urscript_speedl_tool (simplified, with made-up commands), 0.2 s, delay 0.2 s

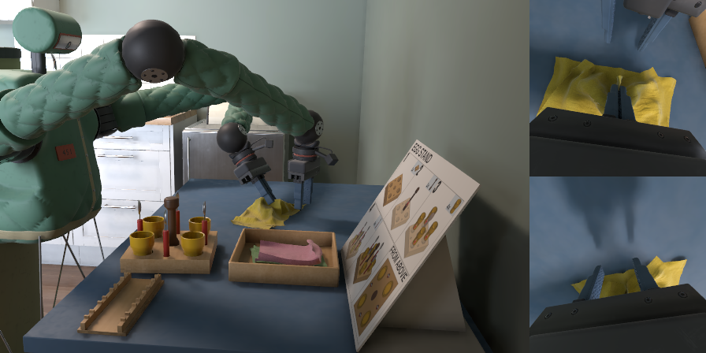R 111 368 1336, -2 100 2, -47 1 -88, 52. L 23 373 1379, 55 79 -28, -47 1 -88, 2. Base. Camera 419, 0 22 98, 100 -2 0

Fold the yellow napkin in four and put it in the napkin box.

right: speedl(in_tool([-0.031, 0.006, 0.015, -0.02, 0.02, 0.00]), a=5)
right: rq_move(136)
left: speedl(in_tool([0.000, 0.000, 0.000, 0.00, 0.00, 0.00]), a=5)
left: rq_move(242)
set_base([0.000, 0.000, 0.00])
